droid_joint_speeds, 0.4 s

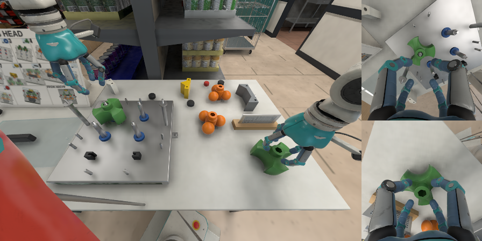R joints 51 29 -70 85 59 -79 -47, 425 -129 893, -1 0 -100, -37 93 1, 54, tips 0 -34 123, 33 0 123, 0 34 123, -34 0 123. L joints 21 96 -49 132 -106 64 0, 272 419 1015, 1 0 -100, 67 -74 1, 54, tips 0 34 123, 33 0 123, 0 -34 123, -33 0 123. Torso joints 621. Base. Head 30 50. Camera 142 39 1211, 56 32 -77, 50 -87 0

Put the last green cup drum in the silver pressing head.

[-0.01, -0.01, -0.01, -0.04, -0.01, 0.03, -0.02, 0.57, 0.000, 0.000, 0.000, 0.000, 0.000, 0.000, 0.000, 0.000, 0.000, 0.000, 0.000, 0.000, 0.00, 0.00, 0.00, 0.00, 0.00, 0.00, 0.00, 0.57, 0.000, 0.000, 0.000, 0.000, 0.000, 0.000, 0.000, 0.000, 0.000, 0.000, 0.000, 0.000, 0.000, 0.000, 0.000, 0.000, 0.00, 0.00]
